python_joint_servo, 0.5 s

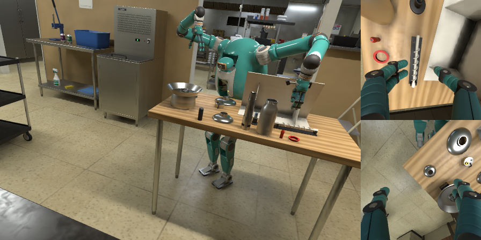R joints 99 51 -45 108 112 -115 -3, 356 -106 1177, 0 1 -100, 0 100 1, 126, tips 0 -75 146, 12 74 147, -12 74 147. L joints 64 123 -84 90 -56 82 -157, 205 626 999, -15 -18 -97, -67 -70 24, 53, tips 0 35 146, 12 -34 146, -12 -34 146. Torso joints 484. Base. Camera 1361 1251 1336, -52 -75 -40, -84 53 10
right.servo_j([1.735, 0.882, -0.781, 1.887, 1.950, -2.014, -0.059])
right.gripper.move(0.126)
right.move_thumb(0.000, -0.075, 0.146)
right.move_index(0.012, 0.074, 0.147)
right.move_middle(-0.012, 0.074, 0.147)
left.servo_j([1.119, 2.148, -1.461, 1.564, -0.986, 1.439, -2.748])
left.gripper.move(0.053)
left.move_thumb(0.000, 0.035, 0.146)
left.move_index(0.012, -0.034, 0.146)
left.move_middle(-0.012, -0.034, 0.146)
torso.move(0.484)
base.move(0.000, 0.000, 0.000)

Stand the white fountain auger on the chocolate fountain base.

left.servo_j([1.014, 2.024, -1.606, 1.554, -0.964, 1.186, -2.852])
left.gripper.move(0.054)
left.move_thumb(0.000, 0.036, 0.146)
left.move_index(0.012, -0.035, 0.147)
left.move_middle(-0.012, -0.035, 0.147)
